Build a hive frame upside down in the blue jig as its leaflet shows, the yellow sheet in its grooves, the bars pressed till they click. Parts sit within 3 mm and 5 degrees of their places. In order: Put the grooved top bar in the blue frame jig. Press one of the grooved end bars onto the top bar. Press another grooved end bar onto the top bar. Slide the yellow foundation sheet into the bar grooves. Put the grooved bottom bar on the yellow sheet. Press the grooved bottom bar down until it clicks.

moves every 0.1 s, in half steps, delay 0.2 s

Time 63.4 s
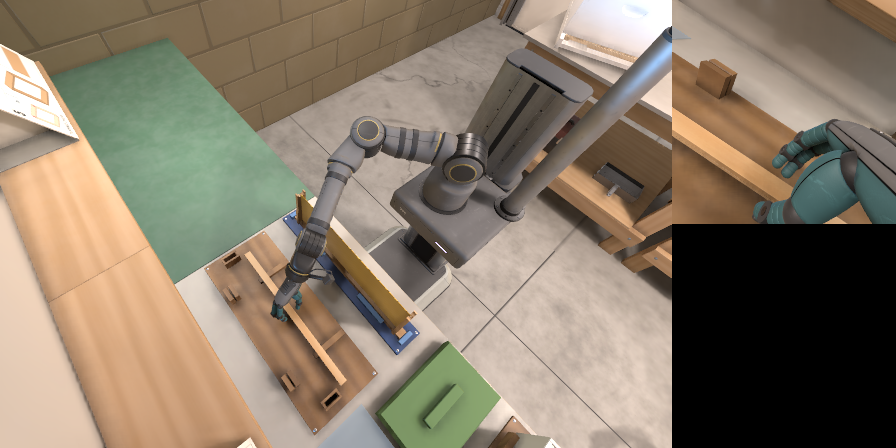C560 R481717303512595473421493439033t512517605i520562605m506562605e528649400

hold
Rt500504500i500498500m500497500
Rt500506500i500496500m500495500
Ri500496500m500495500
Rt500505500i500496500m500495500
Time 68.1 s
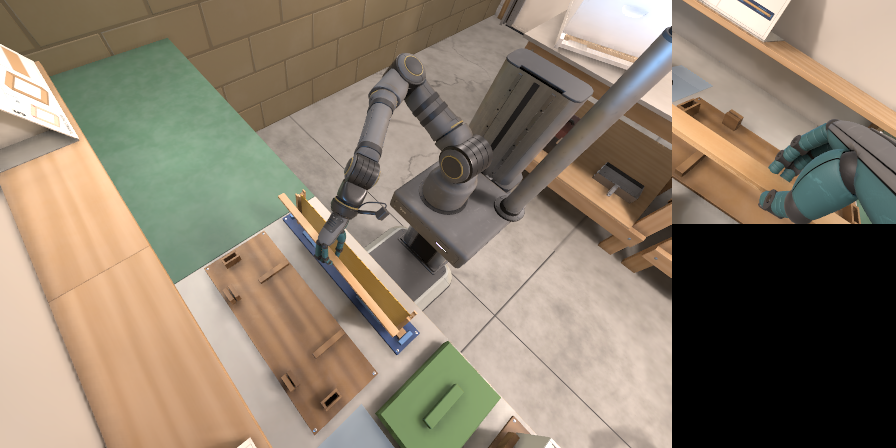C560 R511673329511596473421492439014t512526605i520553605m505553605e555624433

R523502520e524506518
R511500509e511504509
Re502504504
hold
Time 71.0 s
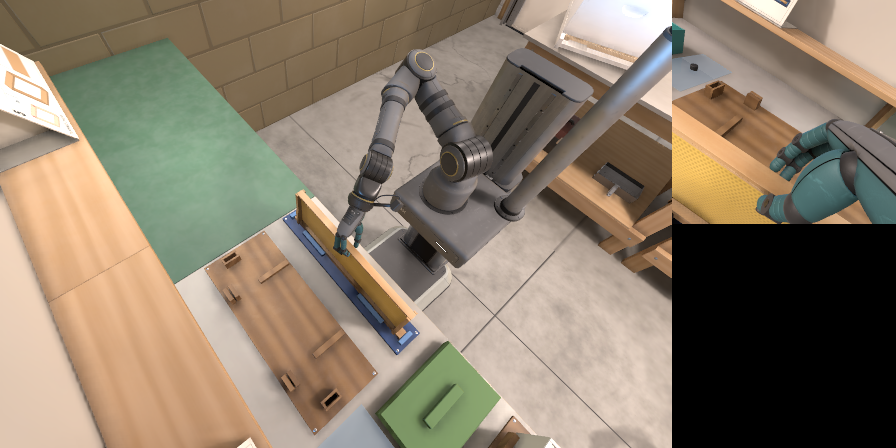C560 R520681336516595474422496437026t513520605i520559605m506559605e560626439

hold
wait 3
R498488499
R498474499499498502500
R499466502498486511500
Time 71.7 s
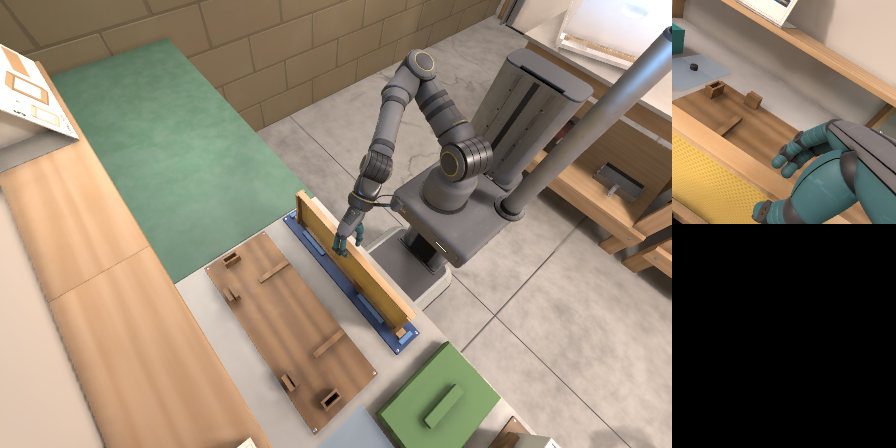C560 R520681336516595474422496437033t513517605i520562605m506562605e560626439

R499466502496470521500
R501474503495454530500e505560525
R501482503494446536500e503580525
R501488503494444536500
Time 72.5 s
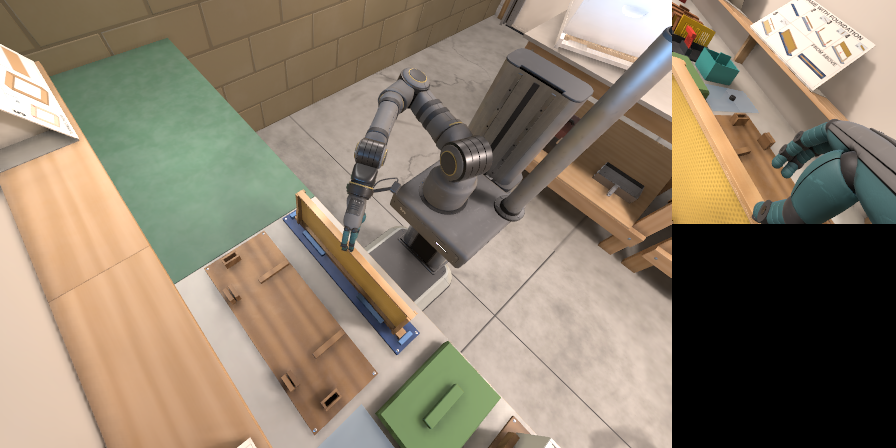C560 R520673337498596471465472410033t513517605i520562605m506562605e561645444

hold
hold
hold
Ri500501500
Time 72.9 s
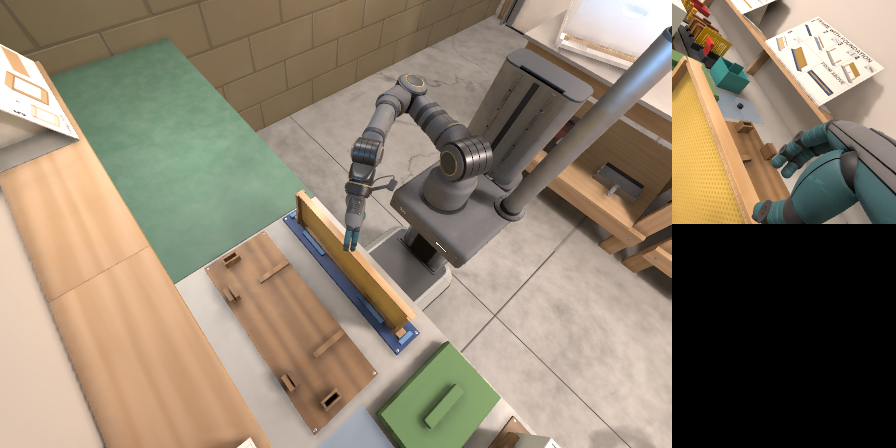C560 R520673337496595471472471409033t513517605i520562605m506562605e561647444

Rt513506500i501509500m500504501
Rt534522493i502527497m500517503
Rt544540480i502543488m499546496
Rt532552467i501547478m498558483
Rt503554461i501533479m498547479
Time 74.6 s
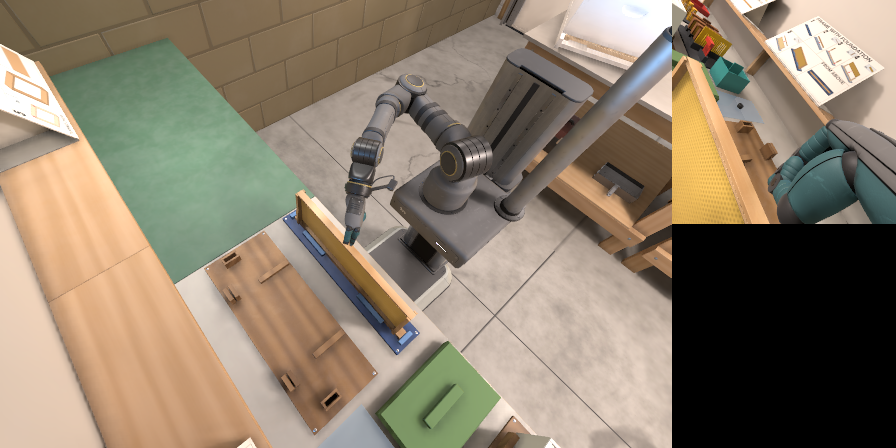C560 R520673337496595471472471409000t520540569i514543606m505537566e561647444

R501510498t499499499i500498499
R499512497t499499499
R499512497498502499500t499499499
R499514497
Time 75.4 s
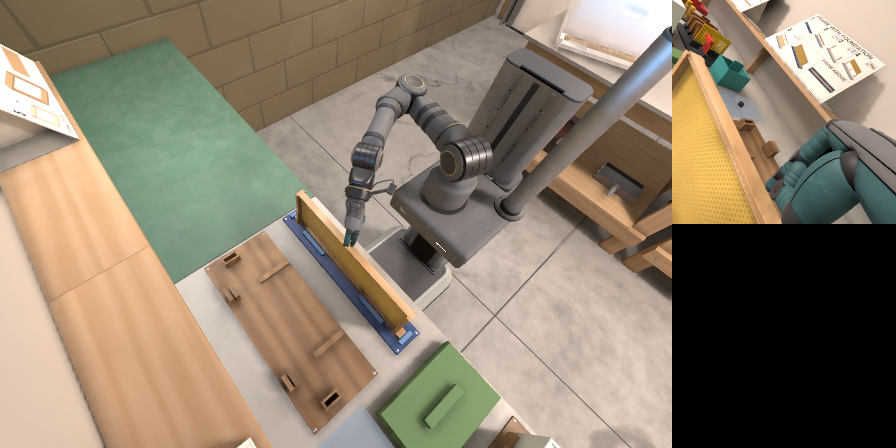C560 R520677336496595470471470409000t518537568i515538604m505537562e561648445

R498512499
R498514499i500501501
R498514499i499501500
R500514500i499501500
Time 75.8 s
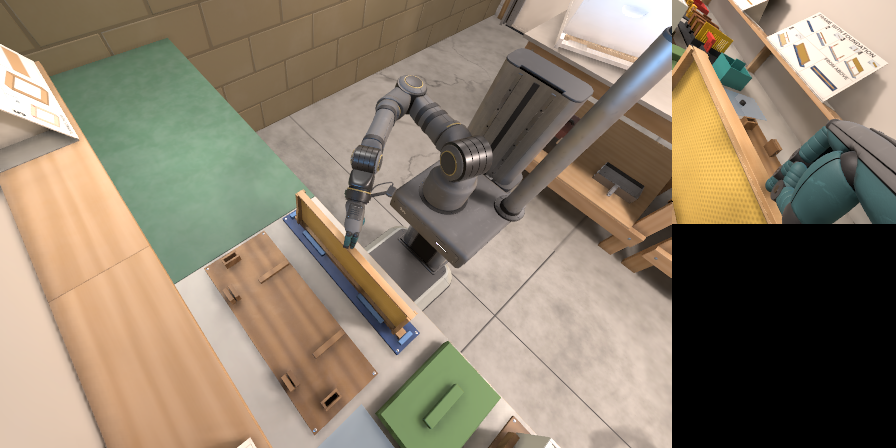C560 R520679336496595470471470409000t518537568i515539604m505537562e561648445

R498520499
R498524499i500501501
R497528498i500502501
R497532498i500501500
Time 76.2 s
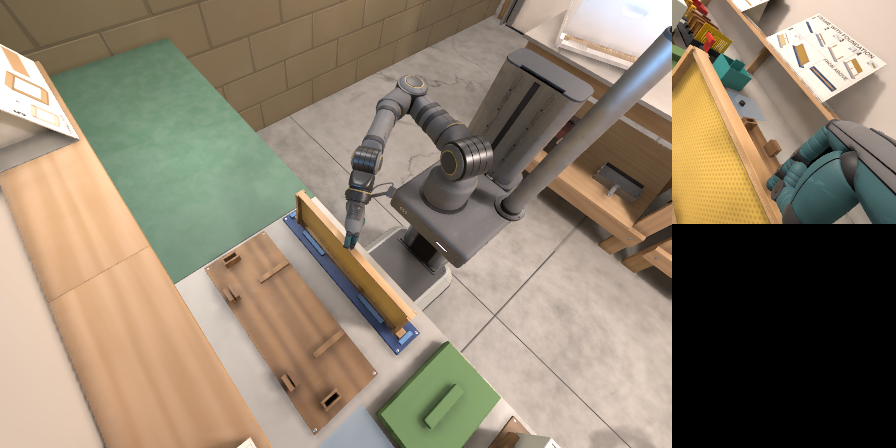C560 R520680336496595469471469410000t518537568i514540604m505537562e562649445

R498500496501500498500
R499500497503500499500i500499500
hold
R500502500i499502501
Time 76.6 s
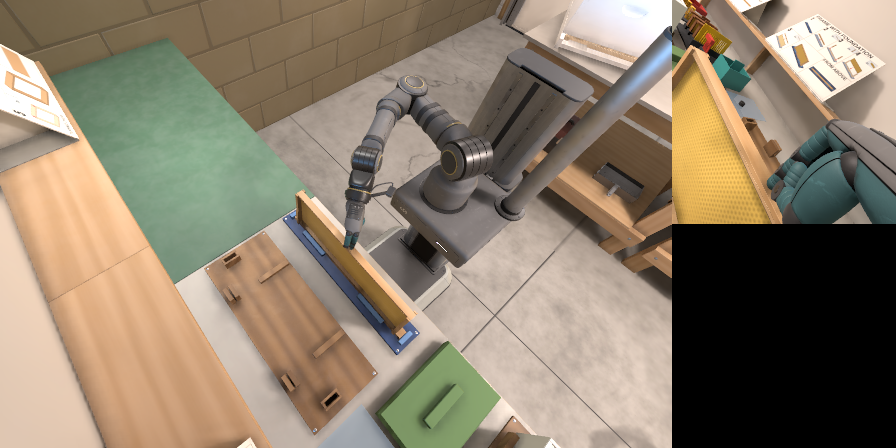C560 R520680336496595468471469410000t518537568i515541604m505537562e562649445

Ri500499500
hold
hold
hold
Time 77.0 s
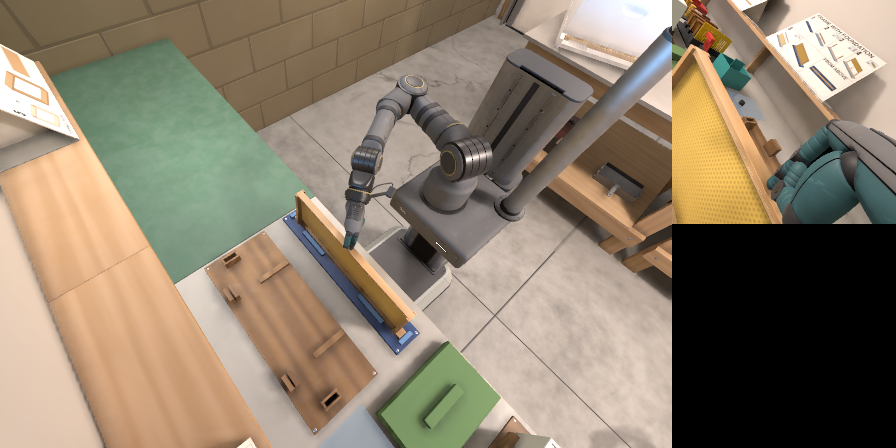C560 R520680336496595469471469409000t518537568i514540605m505537562e562648445

hold
R498490499503500499500
R498474499
R497444498
R493420503499504497500
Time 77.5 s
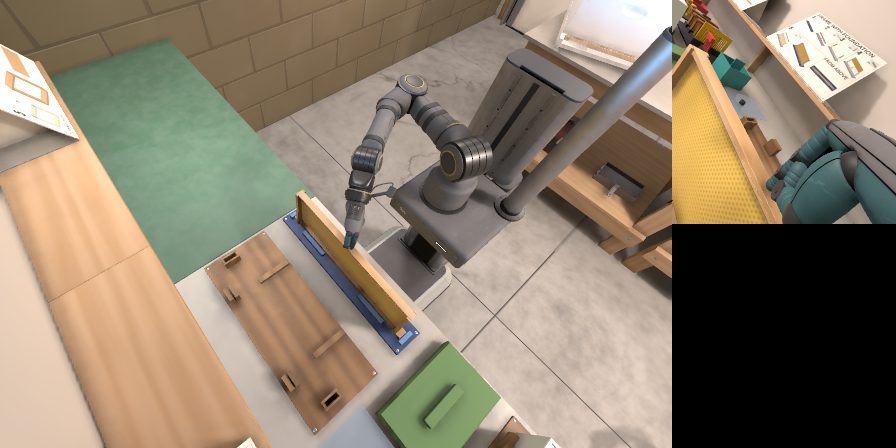C560 R520678336496595470471470409000t518537568i515540604m505537562e562647445

R482406510499516494500e500464496
R471408519496530491500e512458500
R464418522498536489500
R466432523498534489500
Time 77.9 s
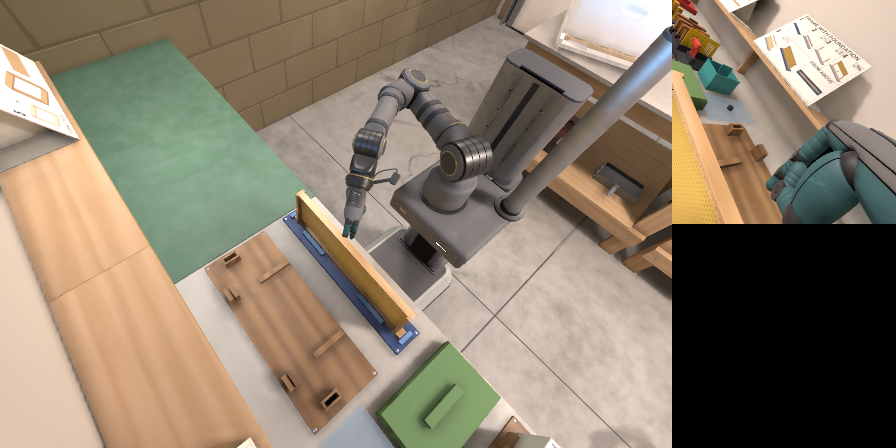C560 R517662338496595470462471412000t518537568i515540604m505537562e562641444

R475452517498526492500
R481470511497518493500
R490486505
hold
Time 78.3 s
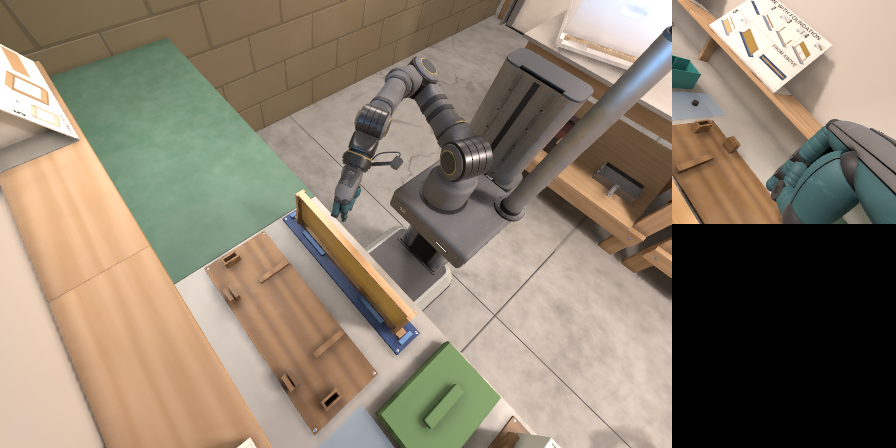C560 R512652342496595469445472421000t518537568i515540604m505537562e564633444

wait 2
Rt500501502i500503501m500500501
Rt499499515i499515504m500501510
Rt497484532i500532504m499510528
Rt496464534i502541500m499535539
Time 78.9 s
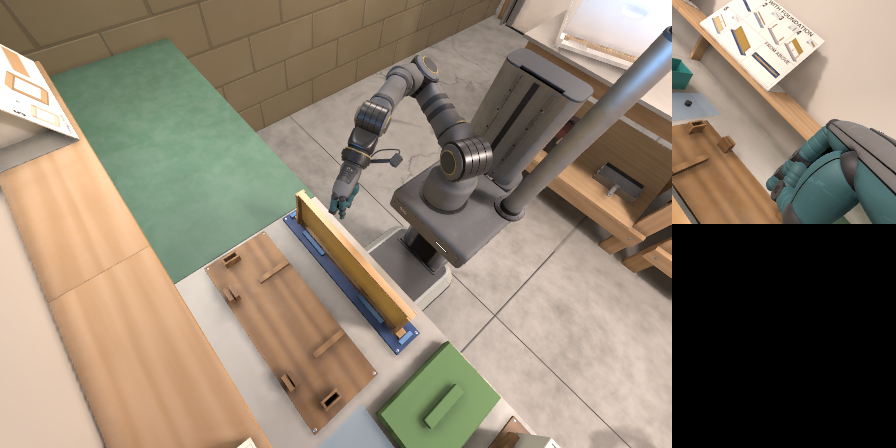C560 R512651342496595469444472422000t518537571i514544606m505537565e565633444

Rt496455522i504536497m500547532
Ri505523496m501540517
Ri504511497m502525503
Rt500493498m501512499
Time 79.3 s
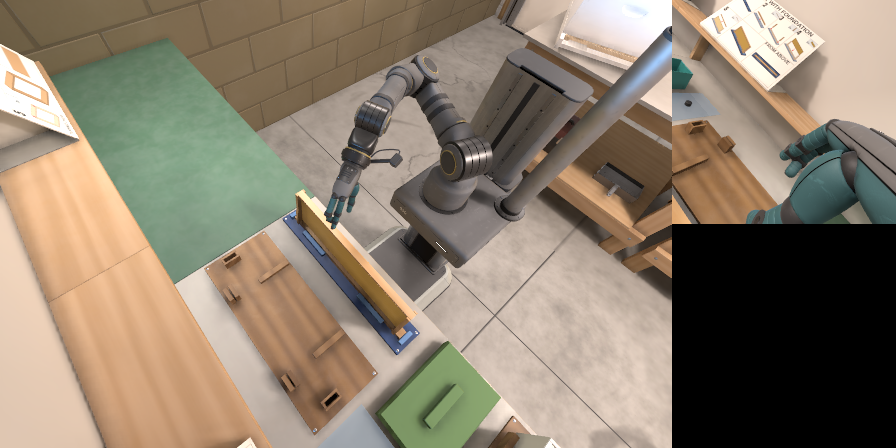C560 R512651342496595469444472422072t513497605i517585606m504578606e565633444

Rt500497499
Rm500502500
hold
hold
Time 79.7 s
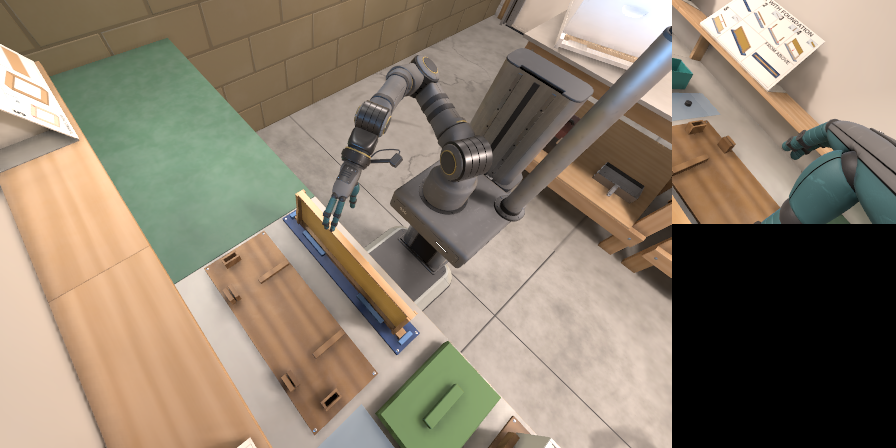C560 R512651342496595469444472422080t513490603i520588605m505590605e565633444

hold
hold
hold
hold
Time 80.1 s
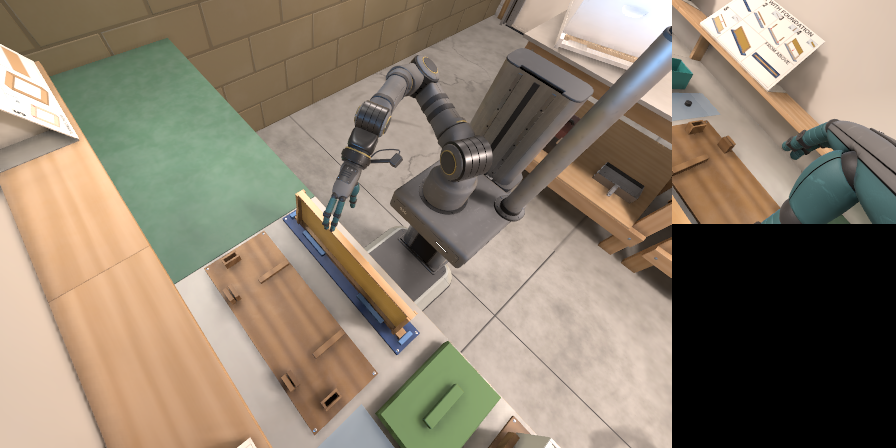C560 R512651342496595469444472422080t513490603i520588605m505589605e565633444

hold
hold
hold
hold
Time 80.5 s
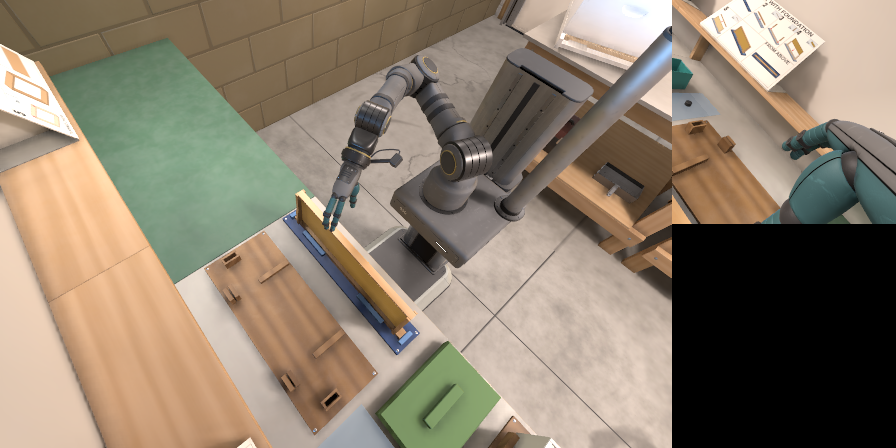C560 R512651342496595469444472422080t513490603i520588605m505589605e565633444

done
